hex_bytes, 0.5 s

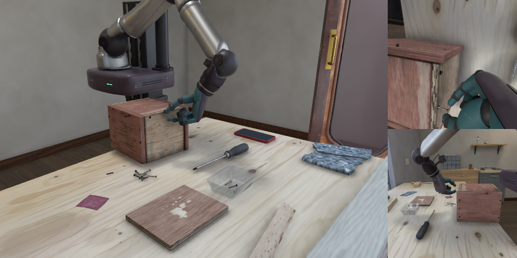R -75 268 920, -95 31 -5, 29 91 28, 6, tips 15 32 124, 15 62 125, 7 44 74, -10 40 66, -21 39 60. Camera 422, 0 32 95, 100 0 0

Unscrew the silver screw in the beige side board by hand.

7F67FD8117EE7FB7FFF03800800800800800800800800800800800800800800800
